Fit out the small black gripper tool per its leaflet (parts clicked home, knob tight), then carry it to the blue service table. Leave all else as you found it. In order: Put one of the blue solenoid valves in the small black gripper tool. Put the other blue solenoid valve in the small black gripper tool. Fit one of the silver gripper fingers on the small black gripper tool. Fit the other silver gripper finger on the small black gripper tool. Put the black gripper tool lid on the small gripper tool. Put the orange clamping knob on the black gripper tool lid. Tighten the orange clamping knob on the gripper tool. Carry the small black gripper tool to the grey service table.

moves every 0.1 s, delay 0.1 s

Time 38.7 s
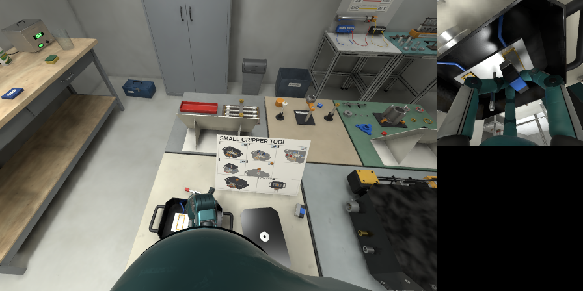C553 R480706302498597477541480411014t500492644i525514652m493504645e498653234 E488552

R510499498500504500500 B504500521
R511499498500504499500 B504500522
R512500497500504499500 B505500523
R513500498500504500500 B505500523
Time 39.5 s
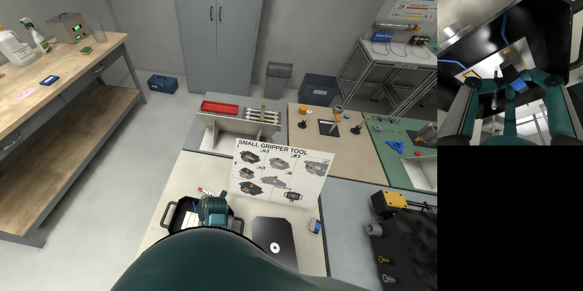C553 R490706300495597478530480407014t500492644i525514652m493504645e496652230 E488552

R514499496500505499500 B504500524
R514500496500505499500 B504500523
R514500497500504499500 B504500522
R514500497500504500500 B505500520
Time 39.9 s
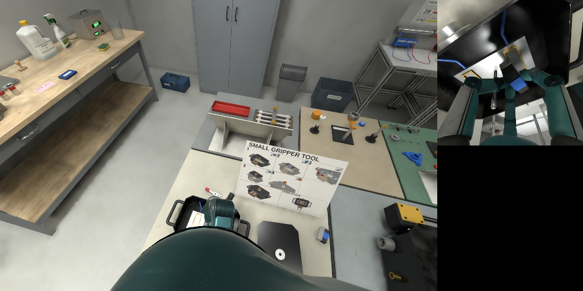C553 R496706298494597478523480405014t500492644i525514652m493504645e495652229 E488552

R513500497500504500500 B504500519
R512500497500504500500 B504500518
R510499497500504500500 B503500516
R509499497500504499500 B503500514
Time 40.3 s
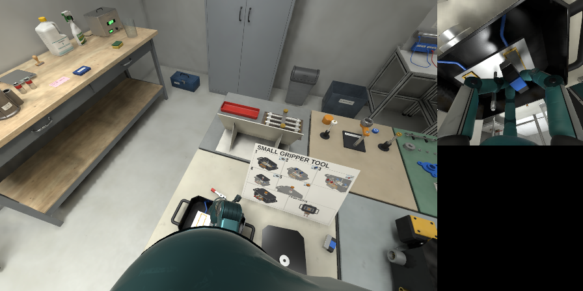C553 R502706297492597479517480403014t500492644i525514652m493504645e494652228 E488552

R509500497500503499500 B502500511
R508500498500503500500 B502500509
R507500499 B501500507
R505499499500502500500
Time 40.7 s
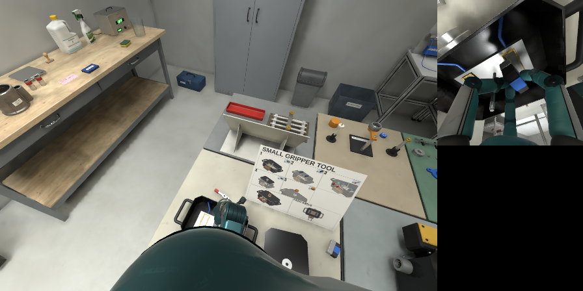C553 R505706296491597479514480403014t500492644i525514652m493504645e493652228 E488552

R504499499 B500500502
R503500499
R502500500500501500500
R502500500
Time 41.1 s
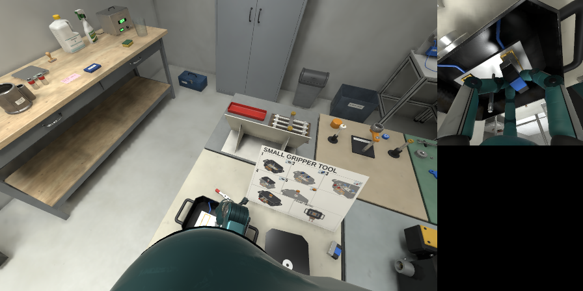C553 R506706296491597479512480403014t500492644i525514652m493504645e492652228 E488552

hold
hold
hold
R500501500498501497500
R500501500496502495500
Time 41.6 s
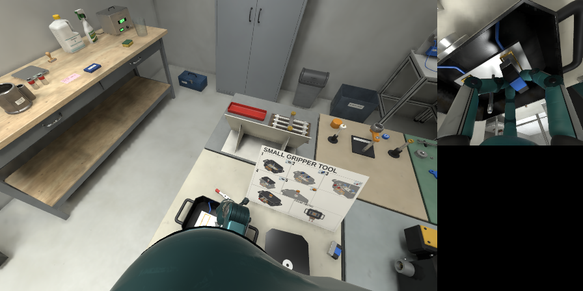C553 R506706296491597479511480403014t500492644i525514652m493504645e493652228 E488552

R500501501494502494500
R501502501494502494500
R501501501496502495500
R500500500498502496500
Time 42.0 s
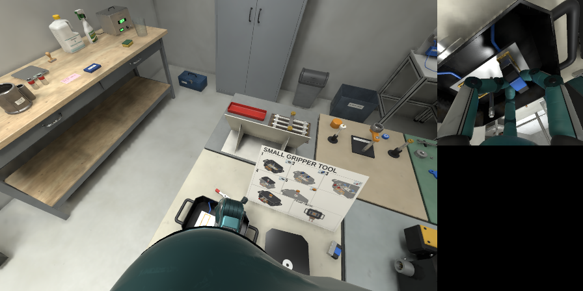C553 R507707296499596471506471404014t500492644i525514652m493504645e495652231 E488552

R499500500499501498500
hold
hold
hold
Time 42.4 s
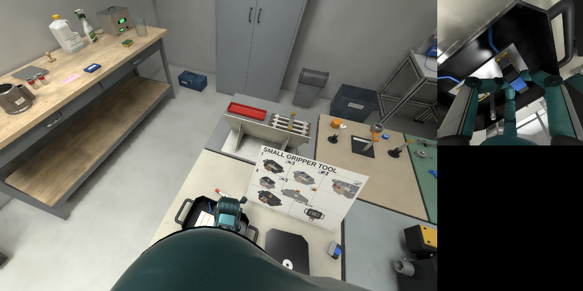C553 R507707296501596470504470405014t500492644i525514652m493504645e495652231 E488552

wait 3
R500503499
R499507499499500500500
R499509500
R500509501
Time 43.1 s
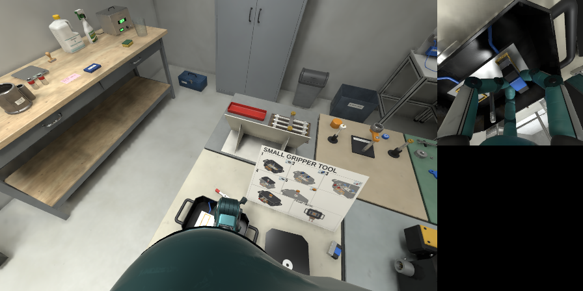C553 R506709295501595469504469405014t500492644i525514652m493504645e495652232 E488552

R500508500
R500507500
R500505500
hold
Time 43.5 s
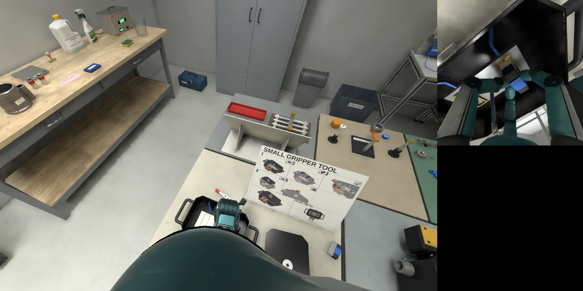C553 R507712296501595470504470405014t500492644i525514651m493504645e495652232 E488552

hold
R502503502
R502503504
R502503503500498500500
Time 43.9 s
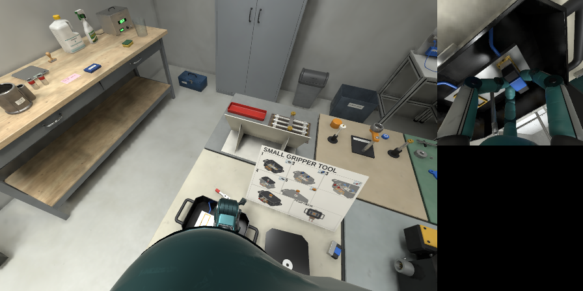C553 R507712296501595469504469405014t500492644i525514651m492504645e495653233 E488552

R502503501501497500500
R500503498501499500500
R499503496500502500500
R499503496500504500500
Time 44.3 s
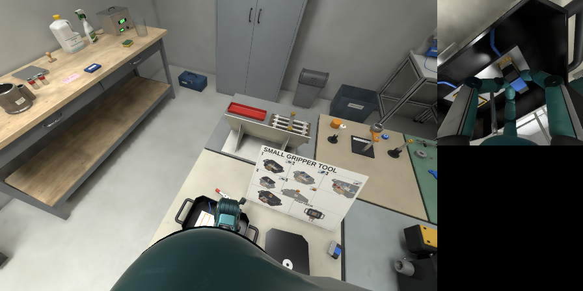C553 R507712296501595470505470405013t500492644i525514651m493504645e495652231 E488552

R499503497500504501500
R501503498500501501500
R503503499499497500500
R501503500499495500500
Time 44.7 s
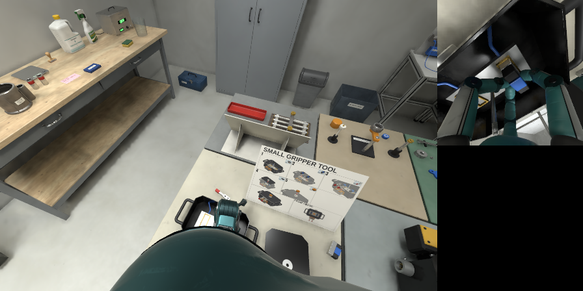C553 R506712296500596470503470405013t500492644i525514651m493504645e495652232 E488552

R498503501
R500503502500501500500
R502503502500505500500
R502503501500503500500
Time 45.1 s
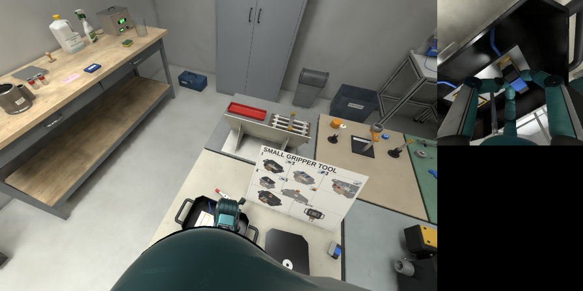C553 R506712296501595469505469405013t500492644i525514651m493504644e495653232 E488552

R501503499500499500500
hold
hold
R501506499
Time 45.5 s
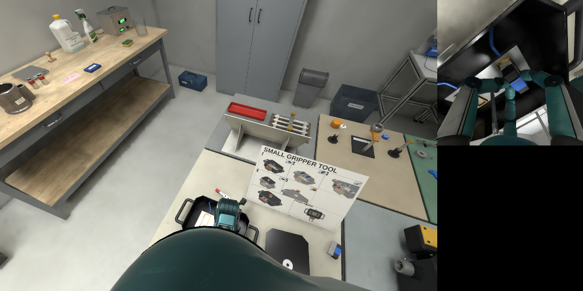C553 R507712296500595469504469405013t500492644i525514651m493504644e495653232 E488552

R500509499
R500512499
R501513499
R501514499
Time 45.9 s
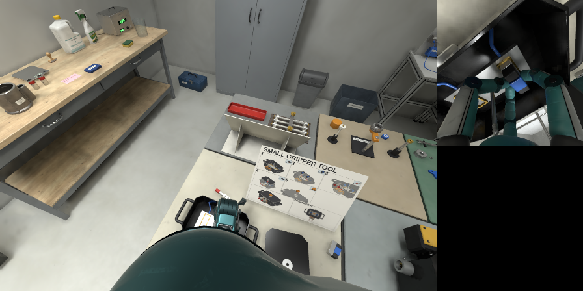C553 R507713297501595470504470405013t500493643i525514651m493504644e496653233 E488552

R501514499
R501514499t500508495
Rm517490487
hold
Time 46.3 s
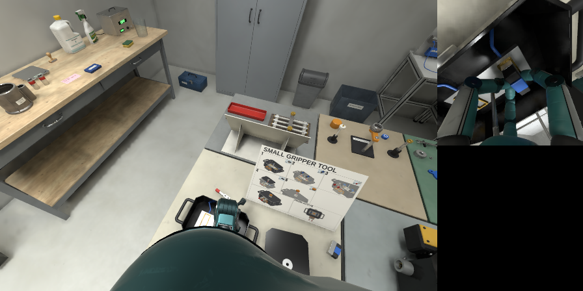C553 R507713297501595470504470405012t500494642i525515650m493504643e496653233 E488552

hold
R501508499
R501504499
R501501499
R501499499
R501498499
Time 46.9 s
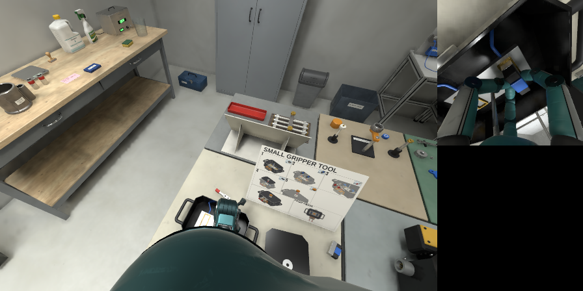C553 R506712296501595469504469405012t500493643i525515651m494504644e495652231 E488552

R501498499
R501498499m517490485
hold
hold
R501499499t500506496i464479477m514492488
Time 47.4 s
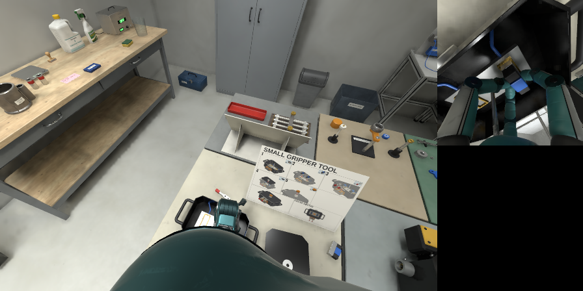C553 R506712296500595470504470405013t500493643i525515651m493504644e495652231 E488552

R501500498t500493503i479488490m500500499
R502500498t500477508i498499500m483510507
Rt500472509i505503501m476514508
R502501498t500473507i507504502m474515508
Rt500487503i508505502m485509503
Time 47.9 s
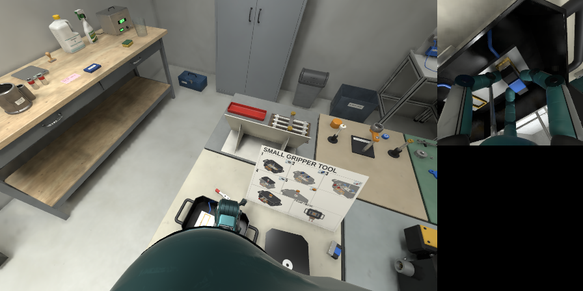C553 R507712295500595470504470405052t500466652i529517652m470517652e495652231 E488552

Rt500496501i503502501m495503501
Rm501500500
hold
hold
R500489499501499501500t500497501
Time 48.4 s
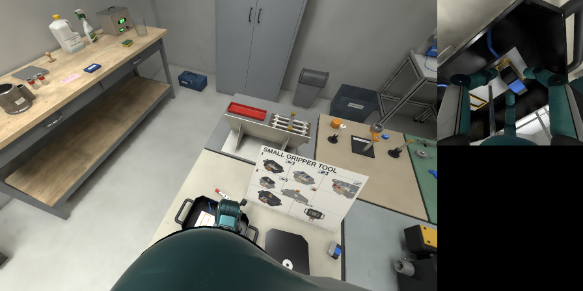C553 R507712295500595470504470405054t500466652i531518653m469518653e495652231 E488552

R501477497504497502500
R504469496509495503500t500499500
R508469496514493503500t500501500
R516474499517493500500
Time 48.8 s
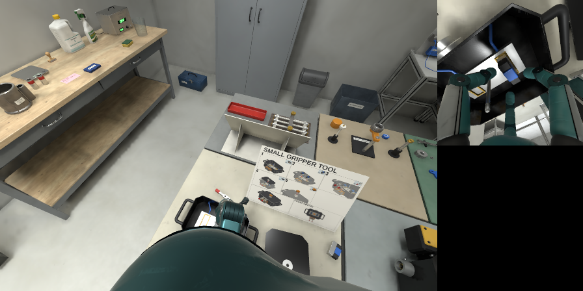C553 R510700294499599485513485402056t500463653i531518653m469518653e492651225 E488552

R523480502518494497500t500499500i502501500m498501500
R531485505517497493500t500492500i507504500m493504500
R539488506516500489500t500490500i508505500m491505500
R547492505514503487500
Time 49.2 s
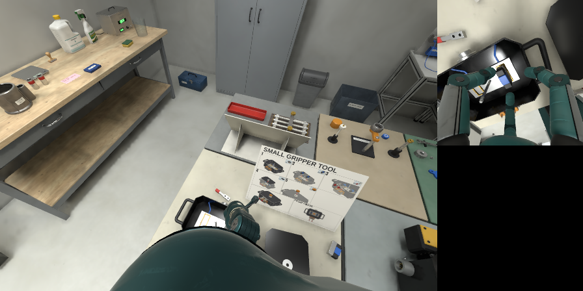C553 R522694297508599507516506401067t500457653i536521653m464521653e484650221 E488552

R552495502511505486500
R555498499508507486500
R556501496505508486500
R556504493503508488500
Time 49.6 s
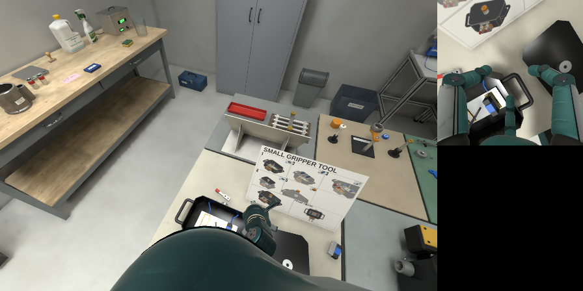C553 R548693296531593518508516402075t500454653i539523653m460523653e480650227 E488552

R556506491501508490500
R556508489500509493500
R555510488499509495500
R555511488499508498500
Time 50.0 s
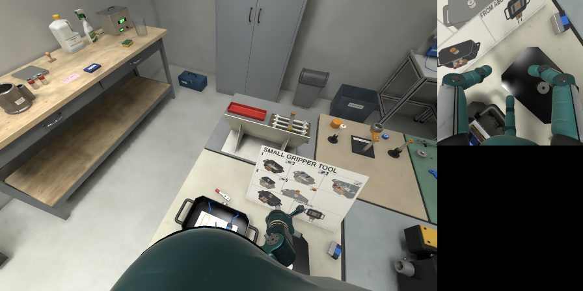C553 R569696292540591514499516401075t500454653i539523653m460523653e487652235 E488552

R555510489499506501500
R557509489499505505500
R557508490499505508500
R558505491499504512500
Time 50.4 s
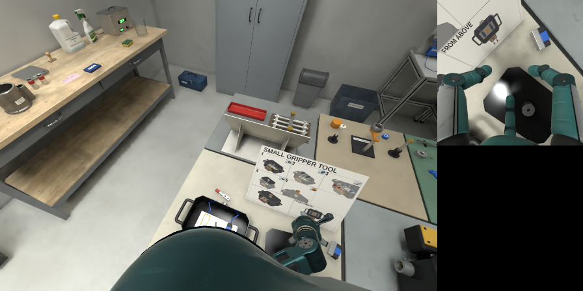C553 R592700287535593510490515402075t500454653i539523653m460523653e507652244 E488552

R557501492499503515500
R554496490498502517500
R548493489496501518500
R535493488495501516500
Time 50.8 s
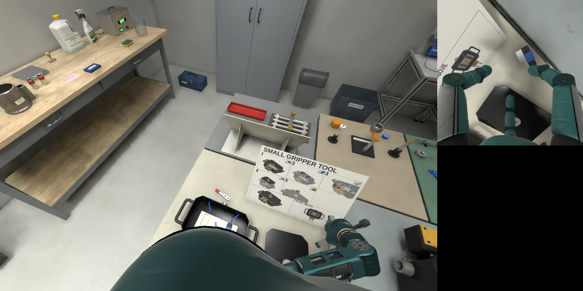C553 R614700282512599507484509402075t500454653i539523653m460523653e539641249 E488552

R522494489494500511500
R511497491495500506500
R506498495497500503500
hold
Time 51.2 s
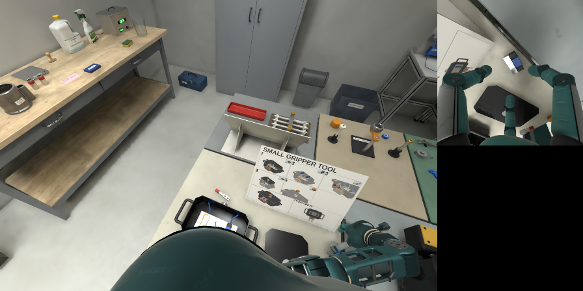C553 R620698278500600500483500401075t500454653i539523653m460523653e553631250 E488552

hold
hold
R500500500
R500500500
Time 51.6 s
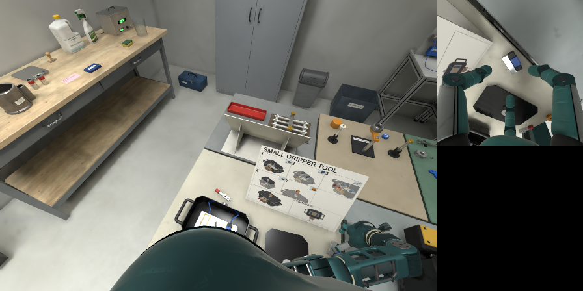C553 R620698278500600500483500401075t500454653i539523653m460523653e553631250 E488552

R500505500e501504500
R500513500e501512500
R499521500e501518500
R500524500e501519501
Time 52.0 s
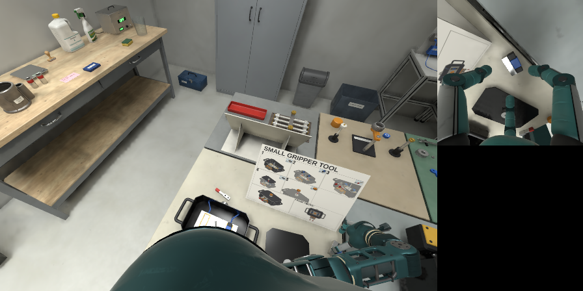C553 R621699278500600500483500401075t500454653i539523653m460523653e553631250 E488552

R500523500e501519501
R500520500e501519500
R500518500e501519500
R499515500e500520500
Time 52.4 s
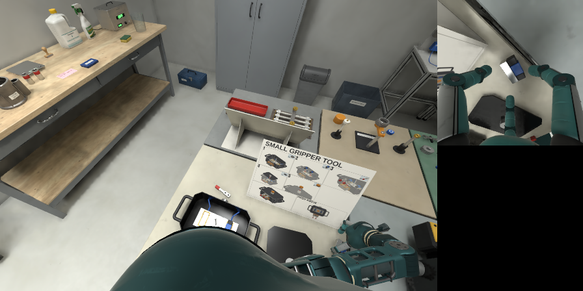C553 R621700278500600500483500401075t500454653i539523653m460523653e553631250 E488552

R500508500e499516500
Re500508500
hold
hold
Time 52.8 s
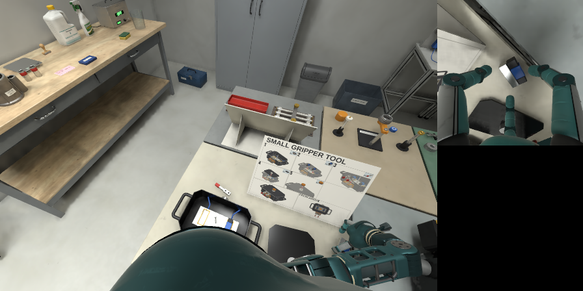C553 R621698278500600500483500401075t500454653i539523653m460523653e553631250 E488552

hold
R498509500500499501500
R496518500
R496519500499499500500
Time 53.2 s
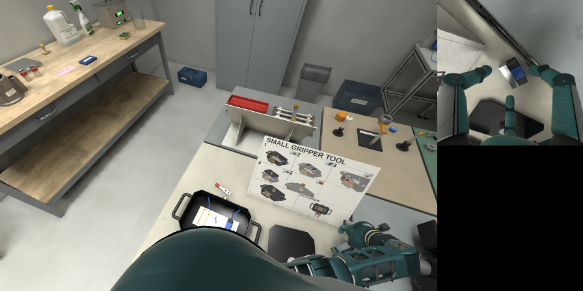C553 R620702278499600500484500401075t500454653i539523653m460523653e554631250 E488552

R499514500
R500508500
R500504500
hold
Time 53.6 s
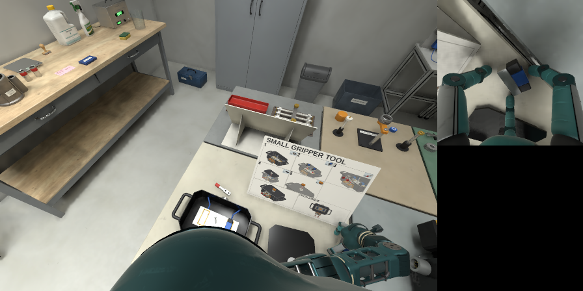C553 R619706278500600499485499401075t500454653i539523653m460523653e554630250 E488552

hold
R500500500
Rt500506500i495497500m505497500
hold
Rt500506500
Rt500506500i495497500m505497500
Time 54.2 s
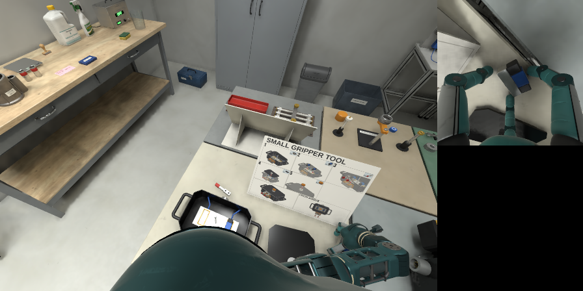C553 R619706278500600499485499401066t500459653i536521653m464521653e554630250 E488552

Rt500506500i495497500m505497500
Rt500506500i495497500m505497500
Rt500506500i495497500m505497500
Rt500506500i495497500m505497500
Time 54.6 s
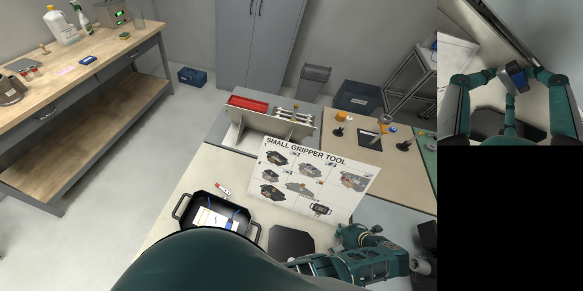C553 R620706278500600499485499401054t500466653i531518653m469518653e554630250 E488552

Rt500502499i498499499m502499499
Rt500514495i481489492m517490493
Rt500525488i466481481m532482482
Rt500533483i457475471m540477473
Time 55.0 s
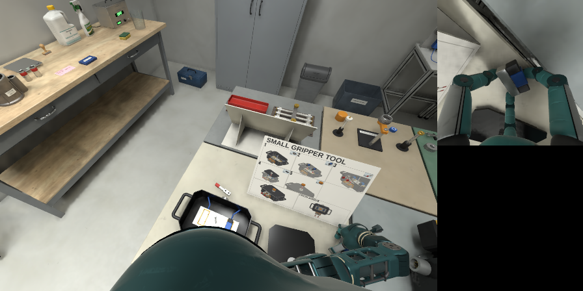C553 R619706278500600499485499401047t500472652i530517653m472516652e554630250 E488552

R500497500t500527486i456475470
R500493500t500519490i455475471m536481477
R500489500t500514493i454475471m534483478
R500485500t500511494i453474470m533484479
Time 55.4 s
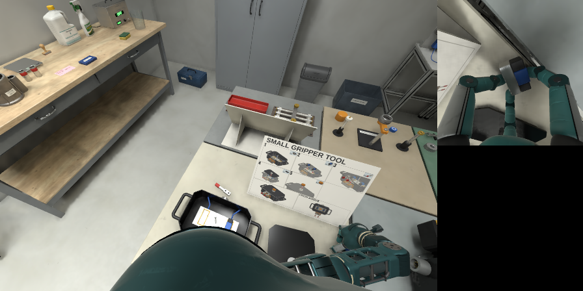C553 R619704278500600499485499401036t500485646i534520653m479512649e553631250 E488552

R500486500t500511495i453475470m533485479
Ri453475470m534486479
Ri453475470m534487479
R500499500t501511494i453475469m535488479
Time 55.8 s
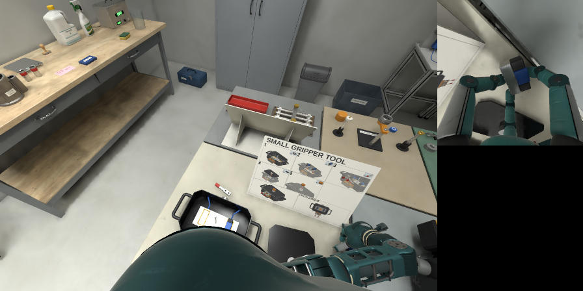C553 R619700278500600499485499401036t500484647i534520653m479512649e553631250 E488552

R500499500t501511494i452476469m535489479
Rt501511495i452476469m535489479
R499498500500502500500t501510495i452476469m536490479
R499495500501505500500t501510495i452476469m536490479
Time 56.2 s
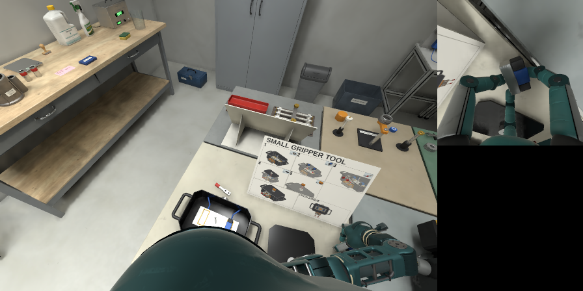C553 R619700278500600499484499401036t500484647i534519653m479512649e552632250 E488552

R498494501501510501500t501509495i452476468m536491479
R498495502500515501500t501509496i452476468m536491479
R496496504500517500500t501508496i452476468m536492479
R494496505500518499500t501508496i452477468m536492479
